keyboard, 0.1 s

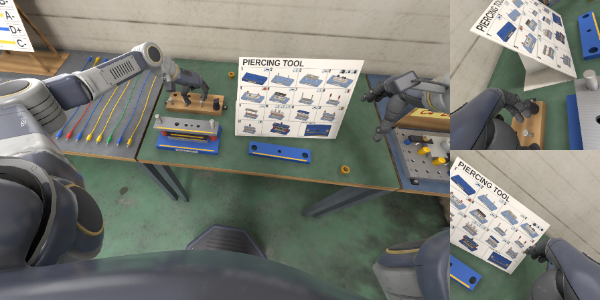R 353 368 288, 0 100 0, 14 0 99, 96, tips 15 -12 123, 21 106 124, 4 106 125, -13 107 122, -28 104 102. L -113 567 525, 0 100 -1, -91 0 -42, 40, tips 15 -19 124, 24 -74 125, 6 -75 125, -10 -40 67, -22 -39 60. Base. Head 8 62. Camera 695, 0 88 47, 100 0 0

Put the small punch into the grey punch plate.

L> d3 f8 w13 q3 x1
